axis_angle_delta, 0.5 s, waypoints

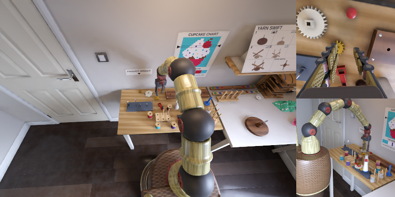R 726 -9 75, 1 0 -100, 13 -99 0, 36. Base. Camera 54 182 977, 56 -7 -82, -12 -99 0

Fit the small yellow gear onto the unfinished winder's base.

position: -0.9 2.3 -0.8; rotation: -0.04 0.02 1.00 3.2
base: 0.0 0.0 0.0
